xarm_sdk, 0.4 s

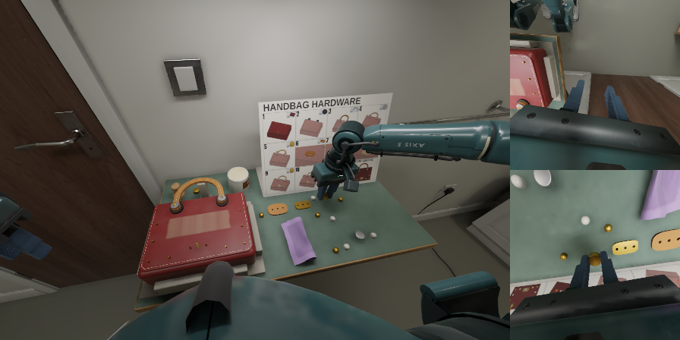R 420 -291 48, 0 0 -100, -6 100 0, 21. L 306 350 173, 1 1 -100, 16 99 1, 39. Base. Head -10 43. Camera 111 -15 482, 72 -13 -68, -18 -98 0
right.set_servo_cartesian([419.8, -291.0, 47.9, -179.8, -0.2, -176.8])
right.set_gripper_position(161)
left.set_servo_cartesian([306.2, 349.8, 172.7, 179.6, 0.3, 170.9])
left.set_gripper_position(298)
base.move(0.0, 0.0, 0.0)
head.move(-10.1, 43.0)

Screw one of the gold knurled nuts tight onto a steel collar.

right.set_servo_cartesian([420.1, -221.6, 78.3, -179.7, -0.2, -161.1])
right.set_gripper_position(3)
left.set_servo_cartesian([306.4, 349.7, 172.6, 179.6, 0.3, 170.9])
base.move(-0.1, 0.0, 0.0)
